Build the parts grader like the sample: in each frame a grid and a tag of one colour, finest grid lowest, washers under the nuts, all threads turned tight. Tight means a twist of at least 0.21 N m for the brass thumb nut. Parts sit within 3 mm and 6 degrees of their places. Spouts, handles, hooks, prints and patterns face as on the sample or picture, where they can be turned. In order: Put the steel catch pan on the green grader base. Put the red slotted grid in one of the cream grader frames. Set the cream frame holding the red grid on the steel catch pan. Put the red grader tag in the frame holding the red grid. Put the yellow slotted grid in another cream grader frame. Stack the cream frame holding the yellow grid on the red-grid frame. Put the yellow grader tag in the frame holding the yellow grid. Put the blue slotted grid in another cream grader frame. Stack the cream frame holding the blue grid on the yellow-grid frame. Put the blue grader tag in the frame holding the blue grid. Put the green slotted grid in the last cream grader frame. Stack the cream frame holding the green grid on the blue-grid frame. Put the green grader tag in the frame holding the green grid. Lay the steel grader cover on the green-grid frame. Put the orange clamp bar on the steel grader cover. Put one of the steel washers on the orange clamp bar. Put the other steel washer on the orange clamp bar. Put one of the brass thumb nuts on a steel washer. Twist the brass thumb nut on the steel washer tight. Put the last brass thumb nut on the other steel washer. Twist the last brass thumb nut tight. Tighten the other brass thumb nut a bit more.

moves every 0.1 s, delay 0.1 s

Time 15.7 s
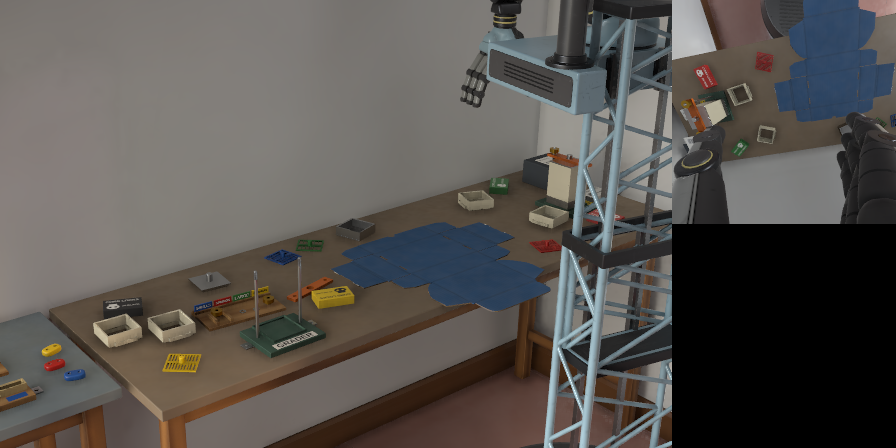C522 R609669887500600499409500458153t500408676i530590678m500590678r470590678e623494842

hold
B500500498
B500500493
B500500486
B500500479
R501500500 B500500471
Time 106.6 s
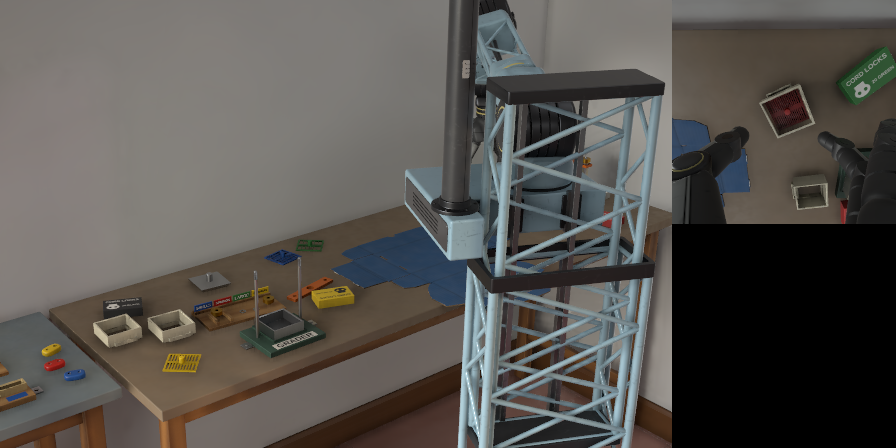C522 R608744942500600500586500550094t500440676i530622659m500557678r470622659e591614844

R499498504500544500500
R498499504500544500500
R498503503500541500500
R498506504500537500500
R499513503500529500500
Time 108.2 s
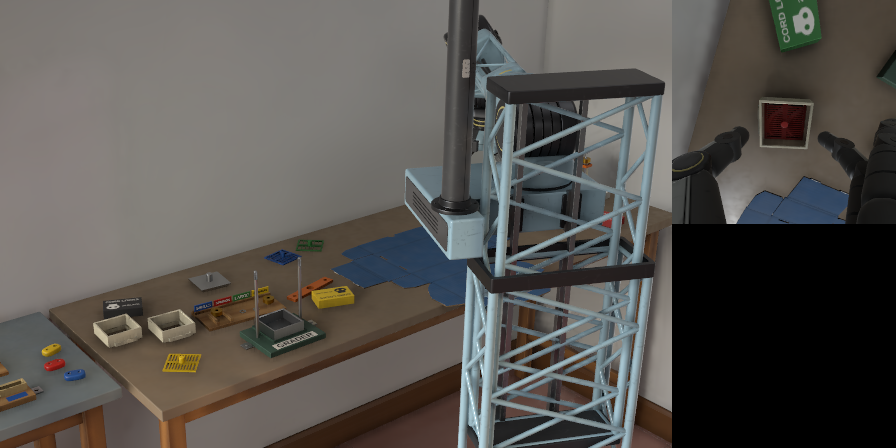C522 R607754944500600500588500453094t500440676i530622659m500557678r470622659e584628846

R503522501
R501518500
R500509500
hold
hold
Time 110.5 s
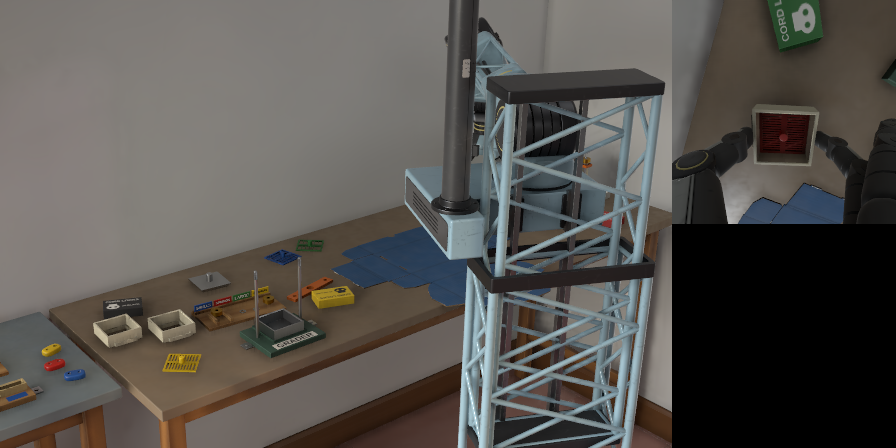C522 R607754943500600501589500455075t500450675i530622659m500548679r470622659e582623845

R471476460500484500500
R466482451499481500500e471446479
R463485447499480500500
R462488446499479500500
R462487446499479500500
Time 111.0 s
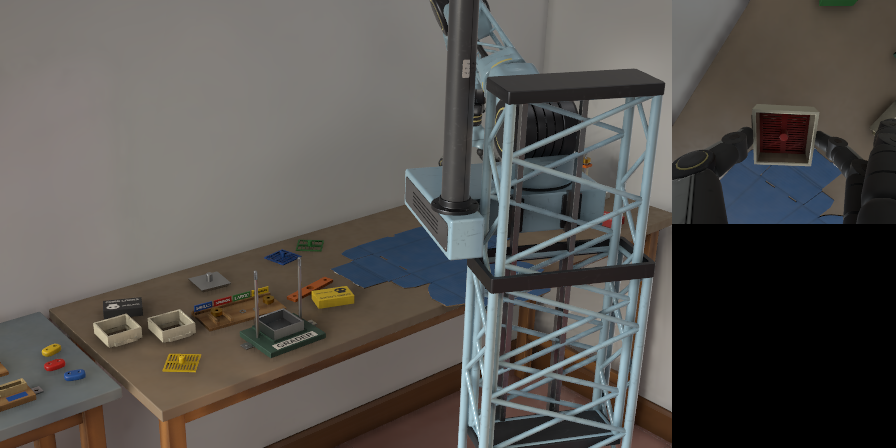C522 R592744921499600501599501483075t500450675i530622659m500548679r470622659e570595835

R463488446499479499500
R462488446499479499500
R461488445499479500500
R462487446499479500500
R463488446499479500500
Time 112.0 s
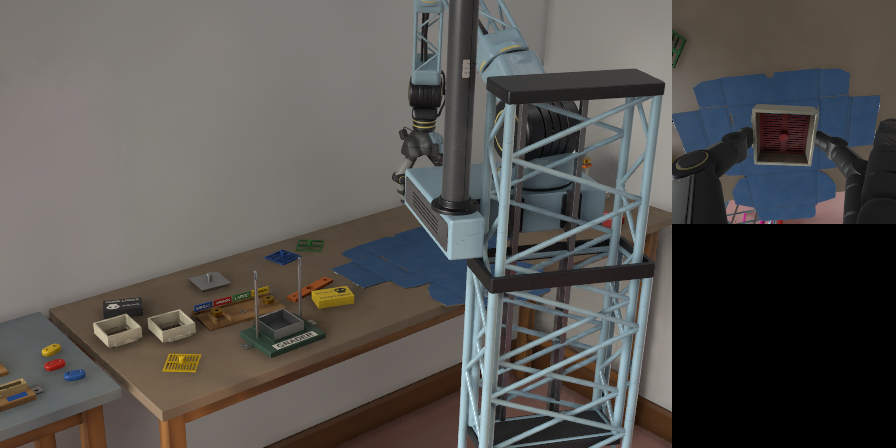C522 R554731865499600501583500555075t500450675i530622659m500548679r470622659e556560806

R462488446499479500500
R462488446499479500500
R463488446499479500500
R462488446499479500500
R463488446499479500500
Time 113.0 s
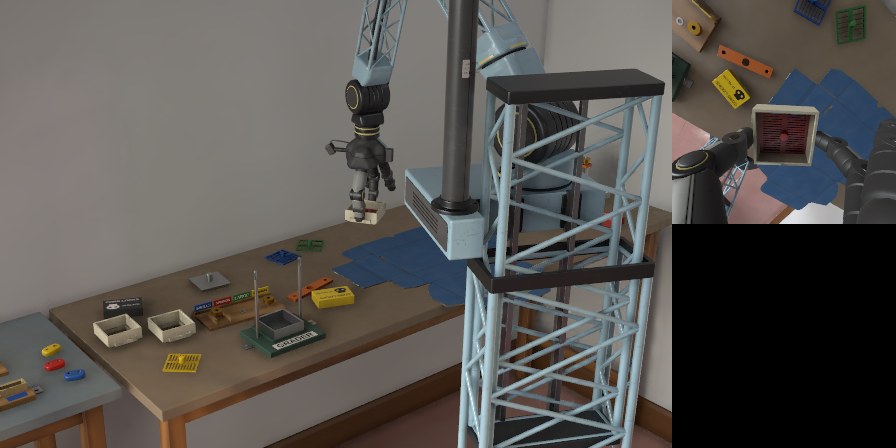C522 R518720813500600500528500596075t500450675i530622659m500548679r470622659e544544775

R463488446500479500500
R462488446500479500500
R462487446499479500500
R463487446499479500500
R463488446499479500500
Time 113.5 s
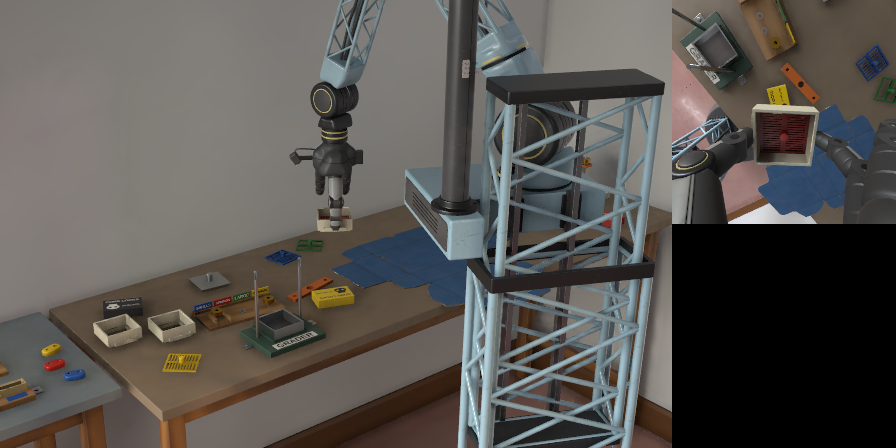C522 R499714785500600500491500600075t500450675i530622659m500548679r470622659e538539756

R462488446500479501500
R462488446500480500500
R463488446499480500500
R465493450499481500500
R469500456499482500500
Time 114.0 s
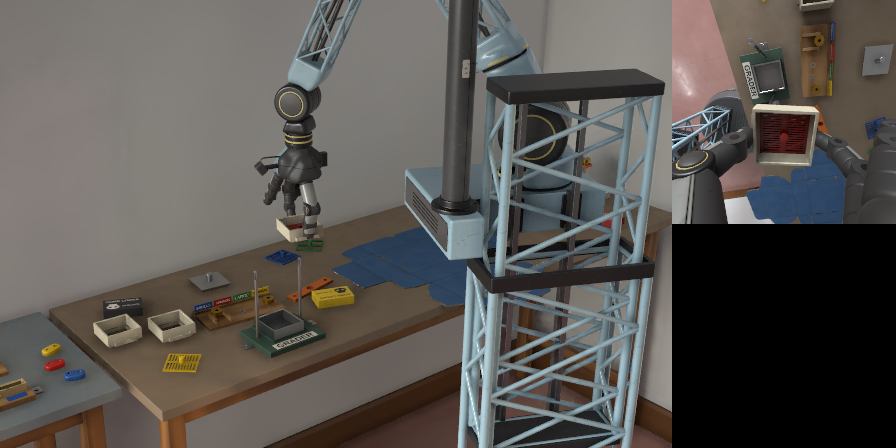C522 R478707755500600500452500588075t500450675i530622659m500548679r470622659e534538739

R478511467500487500500
R485522479500492501500
R494536491
R498546498499499501500
R500552500
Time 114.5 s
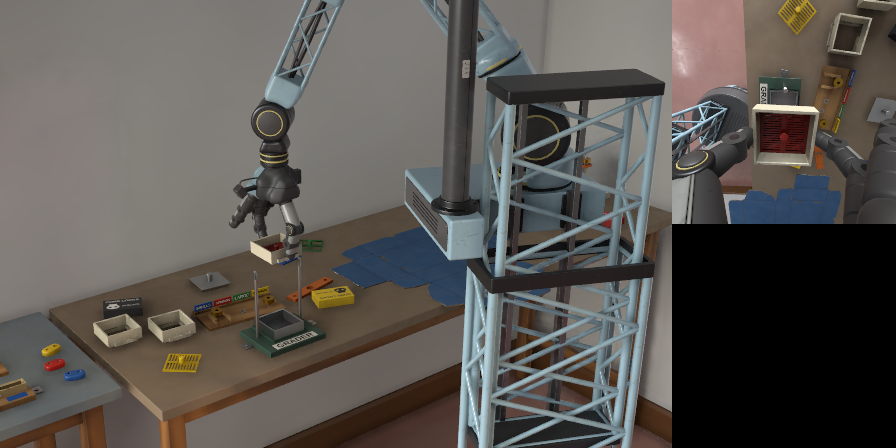C522 R469718743500600500438500578075t500450675i530622659m500548679r470622659e521547736

R500552500
R501551501
R501548501
R501538501
R500525500
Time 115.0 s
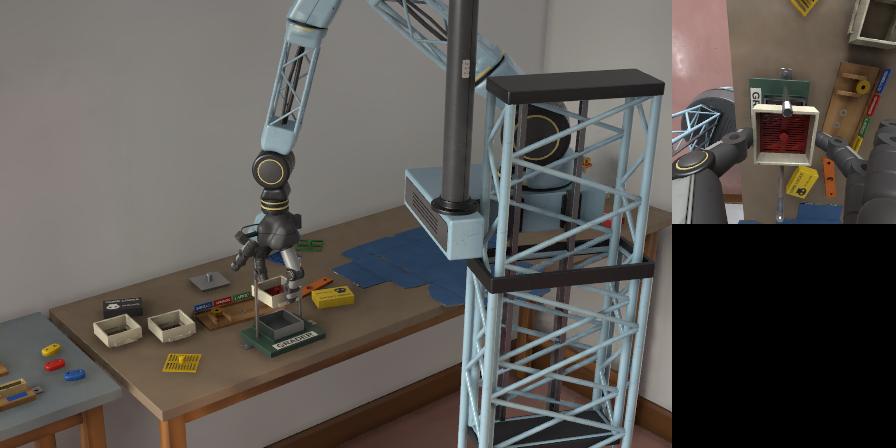C522 R469744743500600500438500578075t500450675i530622659m500548679r470622659e504565739

R501512500
R501504500
hold
hold
hold
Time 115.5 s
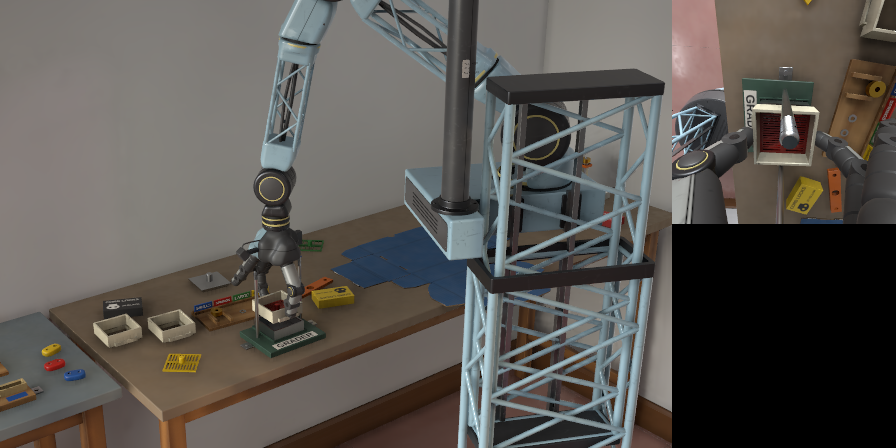C522 R470748743500600500438500578075t500450675i530622659m500548679r470622659e502567739

hold
R501499500
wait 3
R502505500
R504510500
R503512500
R501510500
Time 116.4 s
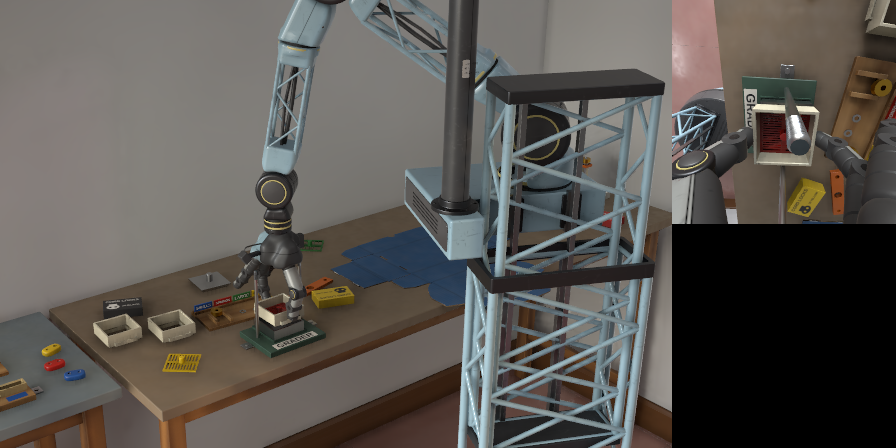C522 R471751743500600500438500578075t500450675i530622659m500548679r470622659e500570740

R500507500
R500505500
hold
hold
R501501500t500499501i500501499m500494500r500501499
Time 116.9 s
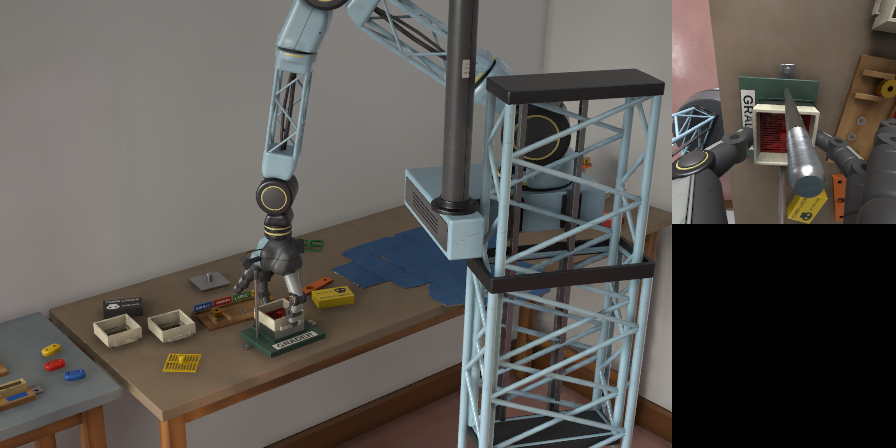C522 R471754743500600500438500578075t500451675i530622659m500548678r470622659e499572740

Rt500499500m500498500
Ri500501500m500500501r500501500
Rm500501500
Rt500500501
R500500500t500499500i500500501m500501499r500500501
Rt500497500i500498502m500502500r500498502
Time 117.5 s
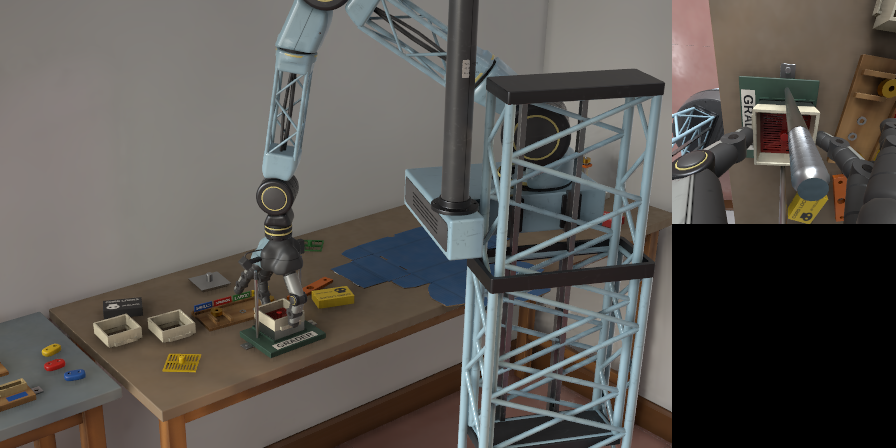C522 R471754743500600500438500578079t500448676i530622659m500551679r470622659e499572740

Rt500492500i500501499m500507500r500501499
Rt500491500i500502498m500506500r500502498
Rt500495500m500503499
Ri500505496r500505496
hold
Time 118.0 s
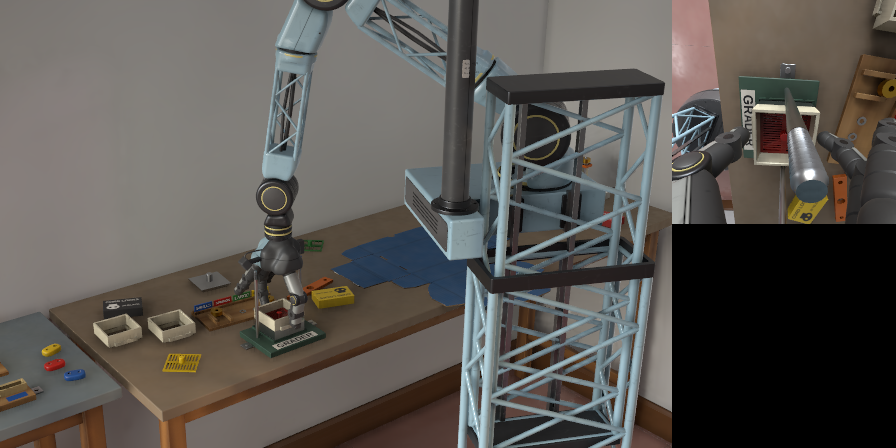C522 R471754743500600500438500578092t500441676i530621661m500556678r470620661e499572740

Rt500501500
hold
hold
R500493500
R500486500
R500483500
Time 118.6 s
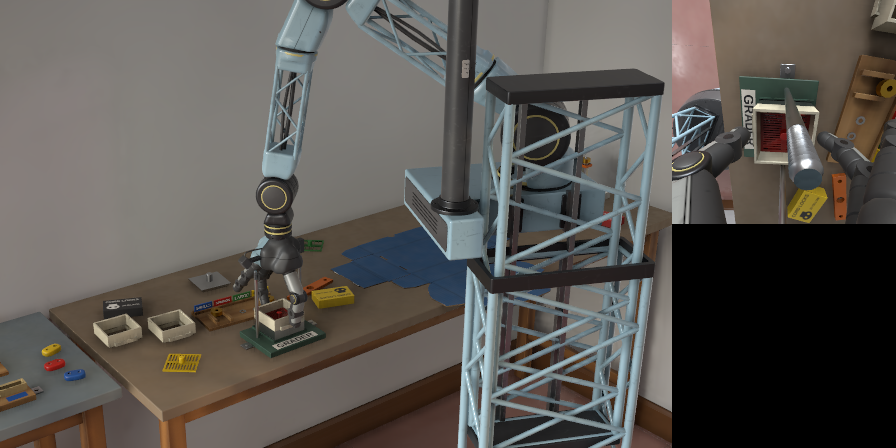C522 R470752743500600500438500578091t500442676i530625657m500556678r470624657e499571740

R501486500
R500491500
hold
hold
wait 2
R500490501t500501500m500498500
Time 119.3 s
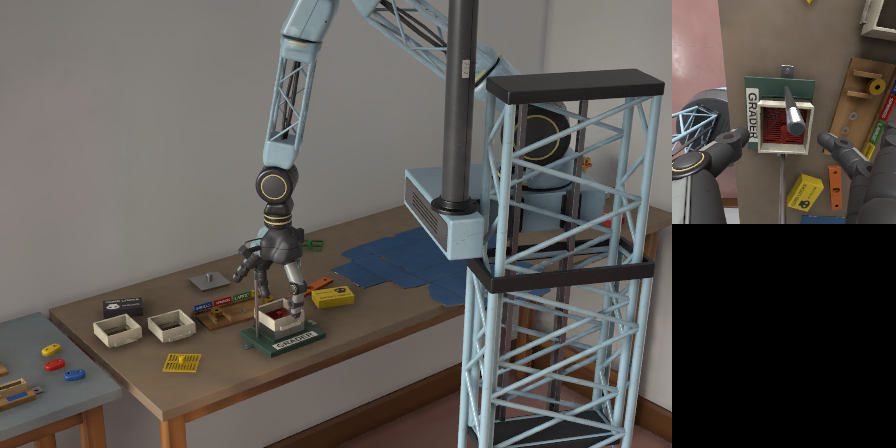C522 R471747743500600500438500578091t500442676i530625657m500556678r470624657e502566739

R497480502t500504500m500494500
R489475509500501500500t500508500m500491500
R479478517500502500500t500511497m500489495
R465487527500503500500t500512493m500489490
R457497533500503500500t500511488m500489486
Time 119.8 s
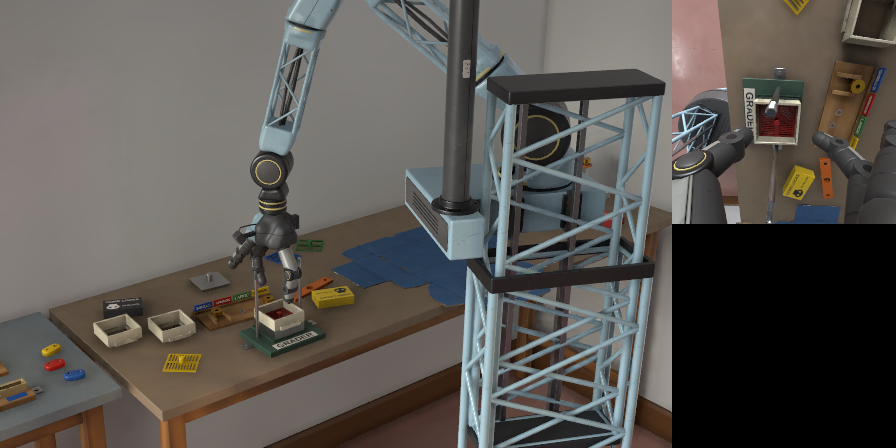C522 R466739746500600500439500579075t500448675i530625657m500547677r470624657e507561740

R453506536500503500500t500511485m500490487
R453510537500503500500t500510488m500491492
R456514535500503500500t500508493m500491497
R459517532500503500500t500505497m500490499
R466522526501503501500t500503500m500489500
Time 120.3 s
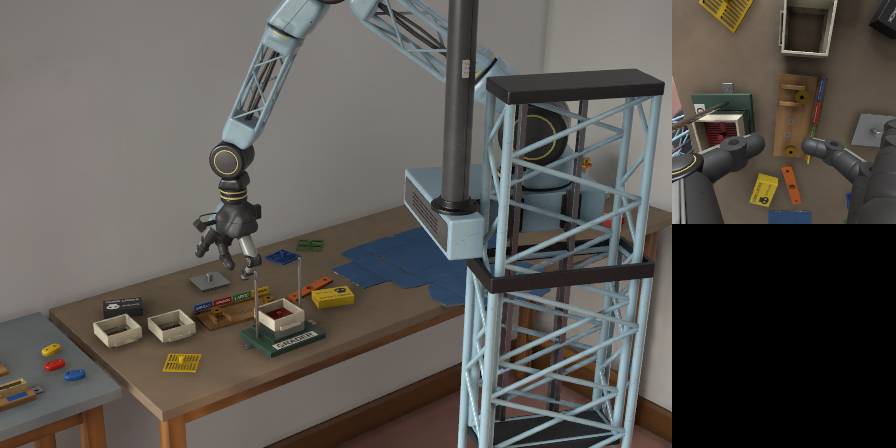C522 R441742765501600499444501583038t500467657i530625657m500528660r470625657e499576752

R474525520501502501500t500503501m500495500
R485525511t500505502m500495500
R493522506t500508501m500496500
R499516502t500510500
R500509500t500502499i500499501m500495498r500499501
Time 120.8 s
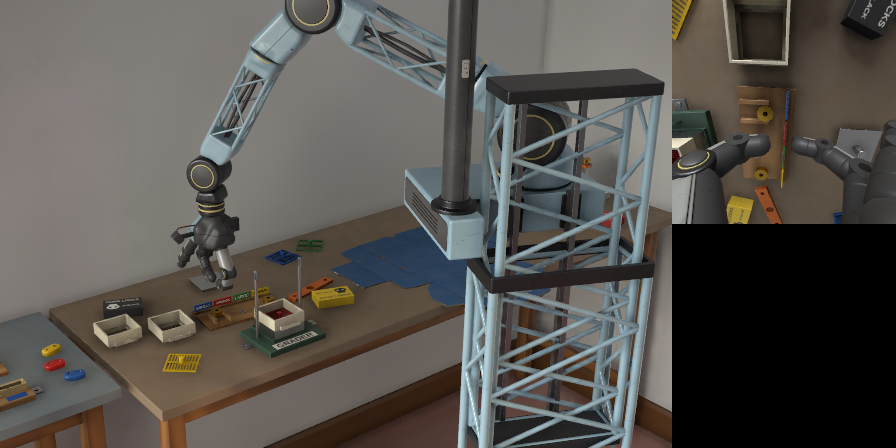C522 R431754772501600500446501584021t500474658i530625657m500519660r470625657e492588756

Rt500499500i500500499m500499500r500500499
Rt500501500i500500499
Rt500501500i500500499m500499500r500501499
Rt500506497i500497503m500492496r500497503
R501502500t500503500i500501500m500501501r500501500
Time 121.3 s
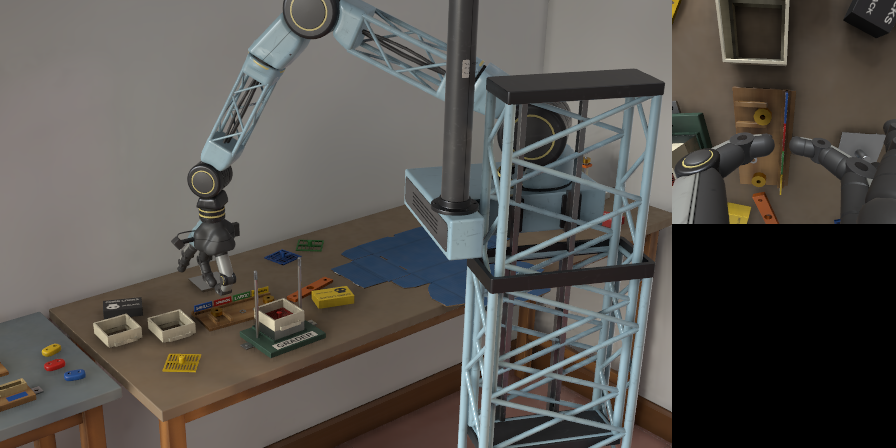C522 R431756772500600500446500584017t500477658i530624657m500516660r470624657e492589756

R502510502500501501500t500503500m500503501
R503518504t500501501m500505502
R502521504
R501517502
R500509500
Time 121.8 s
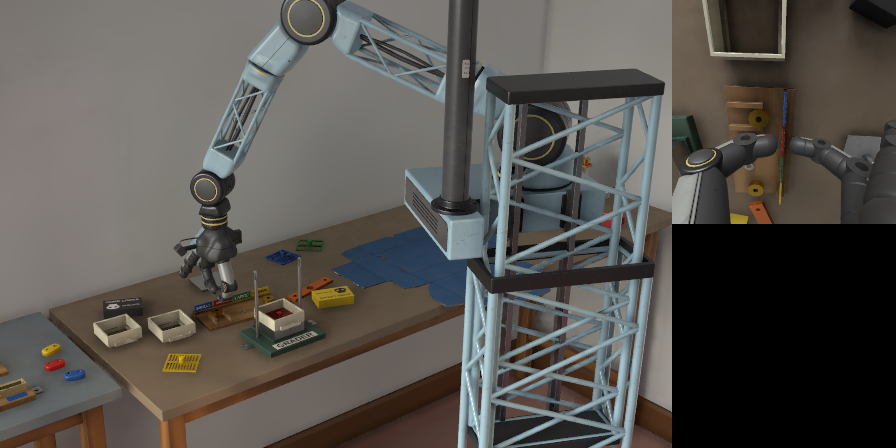C522 R432762773500600500446500584014t500480658i530625657m500517660r470625656e491593757

hold
R500500500
hold
Rt500503500m500499500
Rt500506500m500495500
hold
Rt500505500m500495500
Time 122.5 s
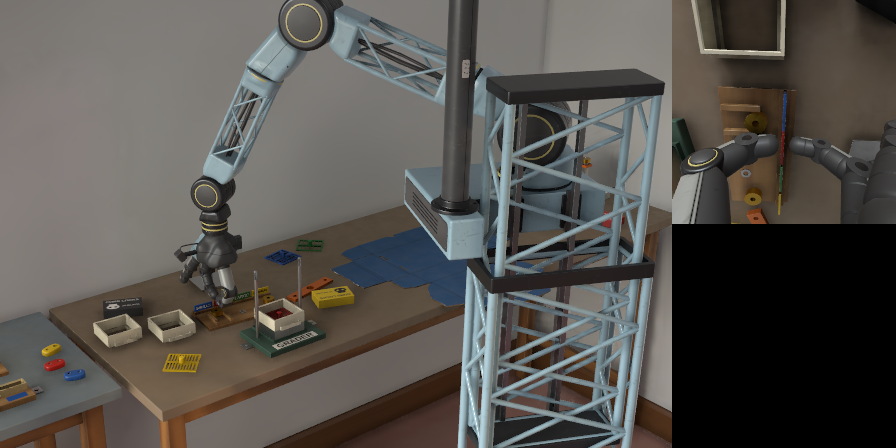C522 R432764773499600500446500584008t500483658i530625657m500515660r470625656e490595757

Rt500504500m500495500
Rt500504500m500495500
Rt500504500m500495500
Rt500500499m500498499
Rt500502498i500498502m500496497r500497502
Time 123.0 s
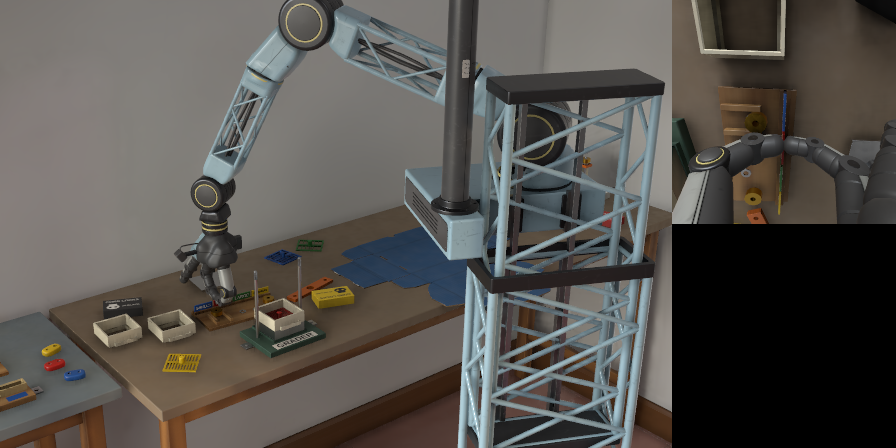C522 R432764773499600500446500584000t500488659i530625657m500509661r470625656e490595757

Ri500496504r500495504
Rt500503498i500495505m500496498r500494505
Ri500495504m500495498r500493506
Ri500495504r500492506
R501499500t500504498i500497503m500494497r500492506
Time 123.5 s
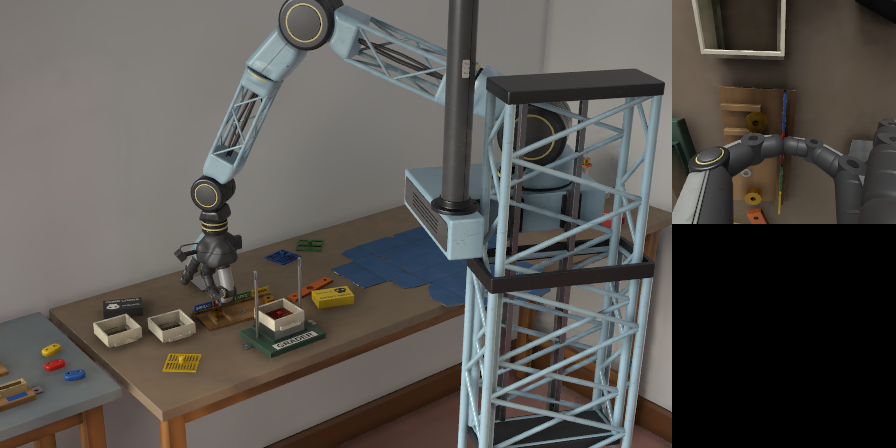C522 R432764773499600500446500584000t500488658i530617663m500508659r470617663e490595757

R501495500i500499501m500493497r500493505
R500490500t500505497i500499501r500493505
R500486500i500498502m500492496r500494504
R501485500t500506496i500497502m500491495r500495503
R500489500t500507496i500496502m500490494r500496502
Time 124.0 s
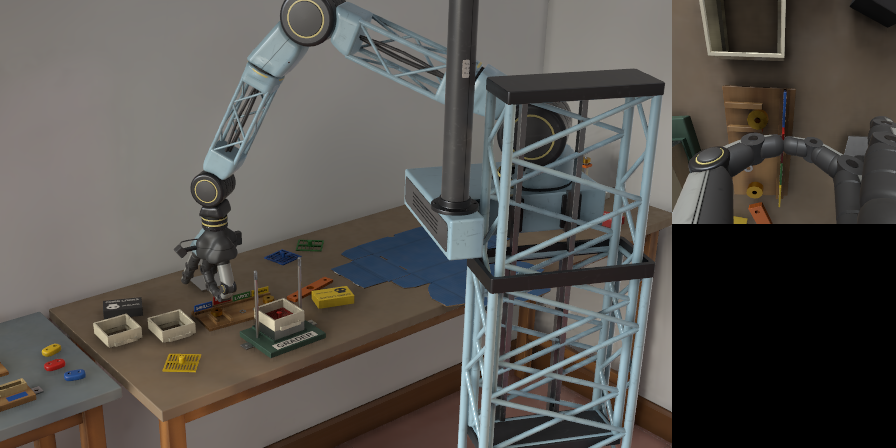C522 R432761773499600500446500584000t500488658i530614666m500508660r470607670e491592757

Ri500498501r500496502
R500500500i500499500r500495502
Rr500495503
R501498500r500494503
R503491498
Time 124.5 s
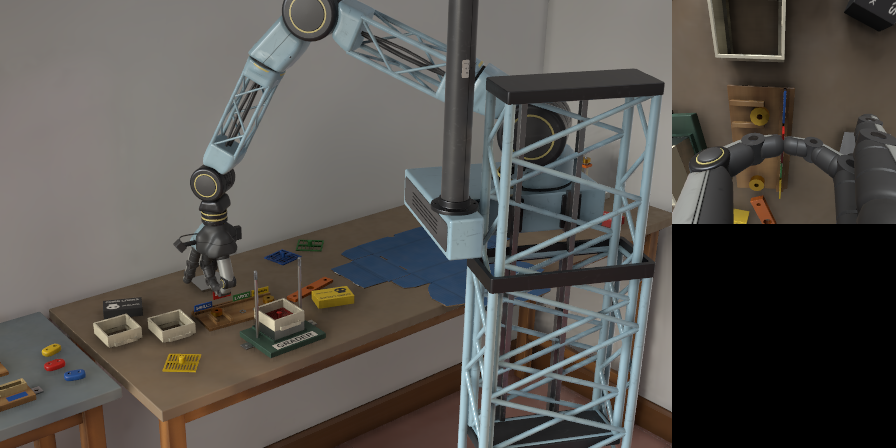C522 R432758773499600500446500584000t500488658i530603674m500508660r470600674e492590757

R506482494
R514471486500499501500
R523465477499498502500r500498501
R532463469499498503500
R538465464499498502500
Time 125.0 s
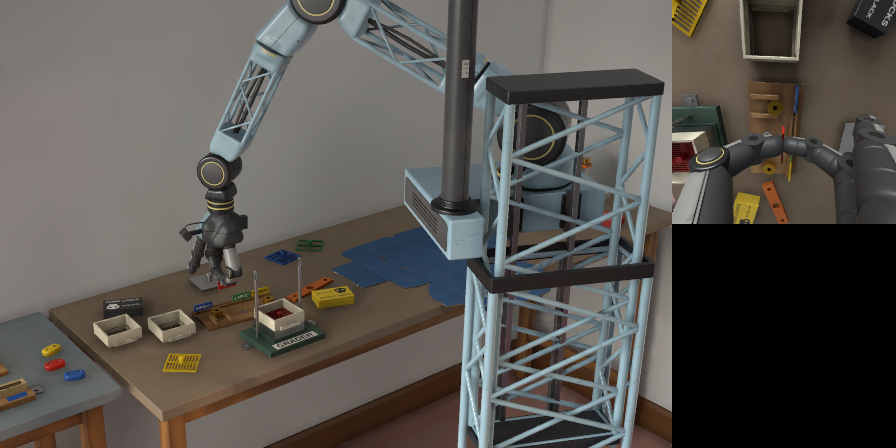C522 R437748768498600500445499584000t500488658i530602674m500508660r470596676e497579754

R541467461499497502500
R541470460499497503500
R542474460499497503500
R542479459498497502500
R540488461498497502500
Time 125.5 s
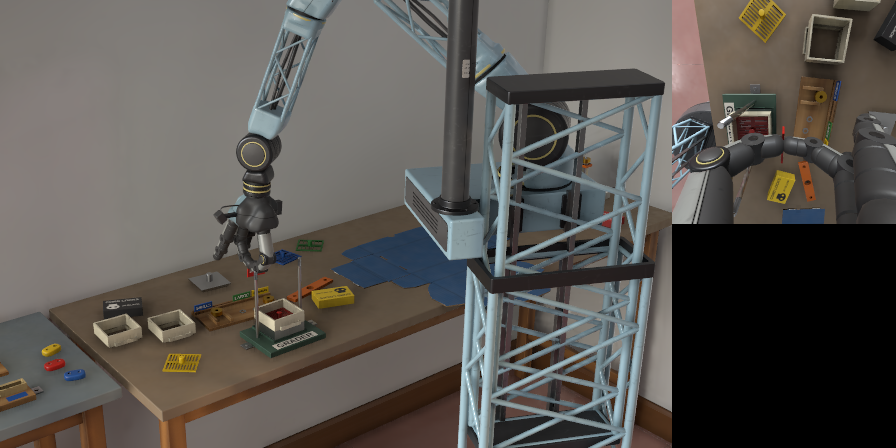C522 R460730747491600498441496581000t500488658i530602674m500508660r470595677e514554742

R537498465498498502500
R529512472499498502500
R519525481
R509537491
R503542497
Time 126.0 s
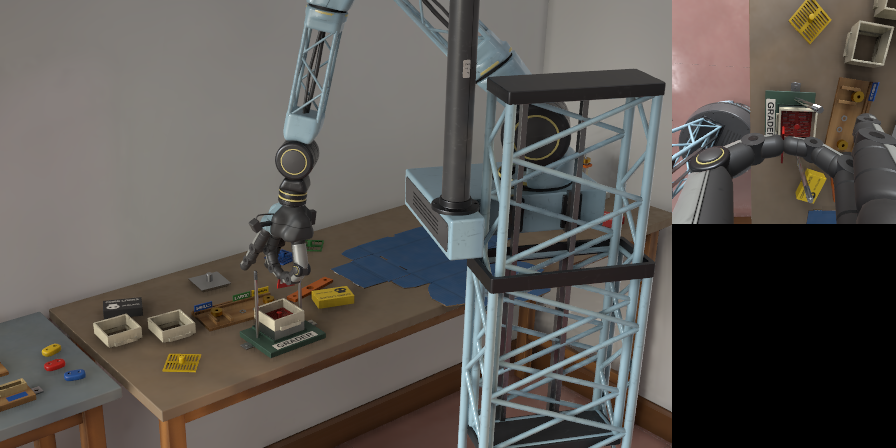C522 R474735733488599496439495579000t500488658i530602674m500508660r470595677e511556738

R501535499
R501524500
R500511500
hold
hold
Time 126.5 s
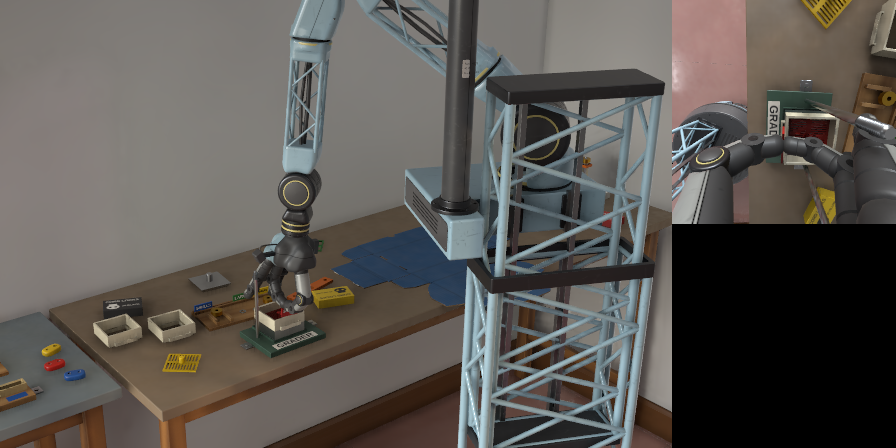C522 R475748732488599496439496579000t500488658i530602674m500508660r470595677e503565739

hold
R499504501499500500500
R498509502498499499500
R498511503
R500510502
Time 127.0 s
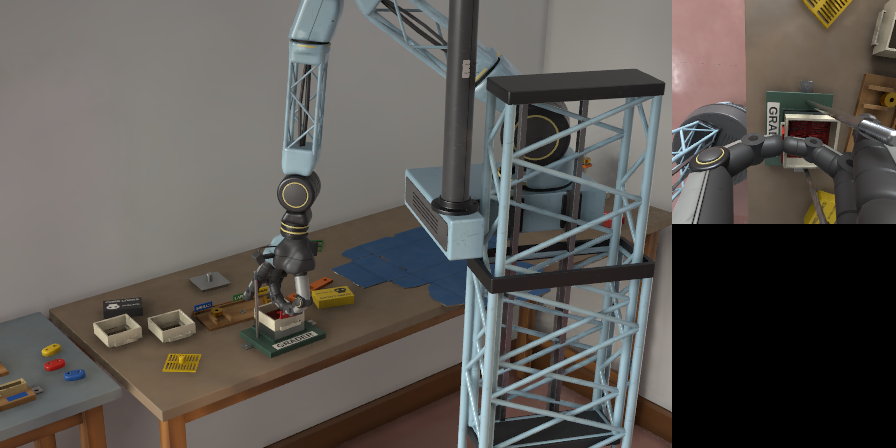C522 R474750733488599495438497579000t500488658i530602674m500508660r470595677e502567741

R501507500
R501506501
R502504502
R503502502
hold
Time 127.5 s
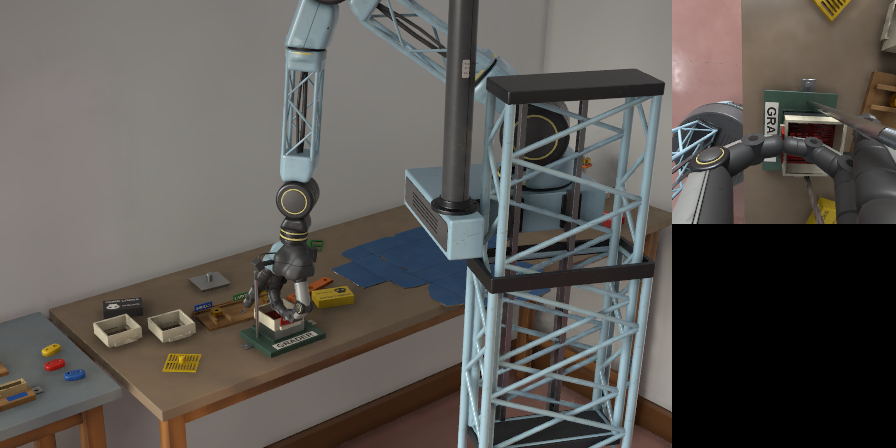C522 R474753733489599494438498578000t500488658i530602674m500508660r470595677e500570743

hold
hold
Rt500504498i500503498m500495497
Rt500499500i500501500m500499500
Rm500501500
Rt500499500i500501499
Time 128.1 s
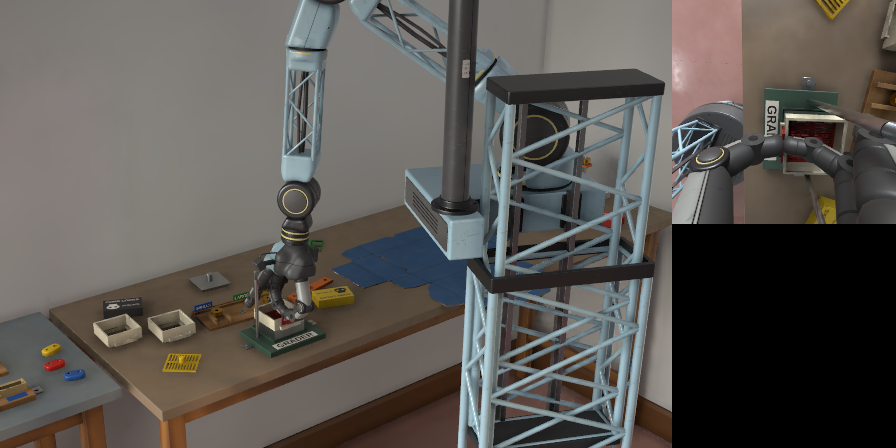C522 R475753734489599494438497578000t500488658i530602674m500508659r470595677e500570744

Rt500499500m500502500
Rt500498500m500503501r500502499
Rt500495500i500506497m500507501r500507497
Rt500493500i500514491m500511501r500517491
Rt500495500i500514490m500511501r500517490
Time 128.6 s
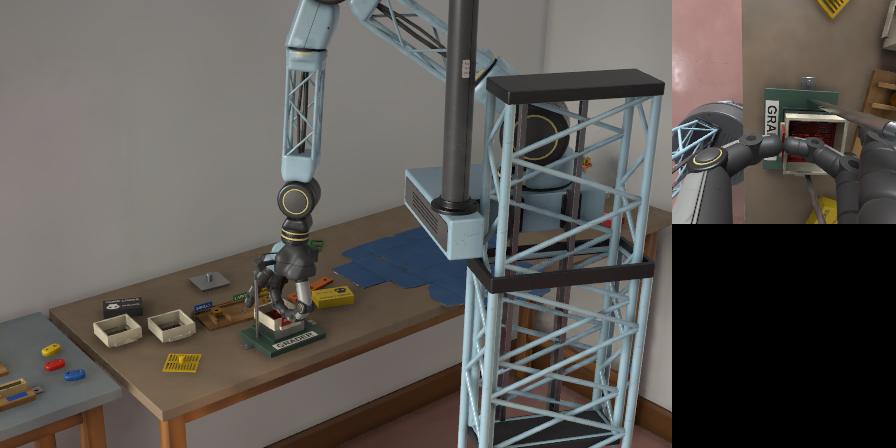C522 R475754734489599494438497578002t500485658i530603673m500510659r470597676e500570744

Ri500510493m500507501r500514491
Ri500505496m500500501r500511492
Ri500506495m500498500r500509492
Rr500506494
Ri500505496r500505496
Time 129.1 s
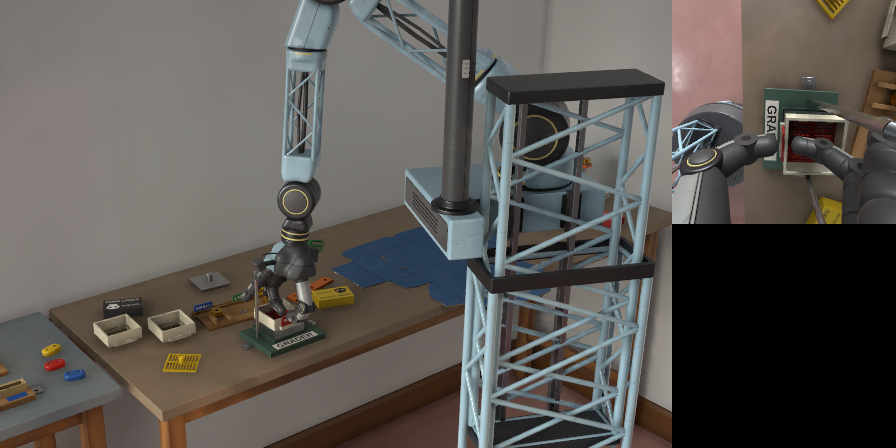C522 R475754734489599494438497578015t500481658i530616665m500518660r470619662e500570744

Ri500505496
Ri500505496
Ri500505495r500505496
R500496500i500504496
R500490500i500504496r500502498
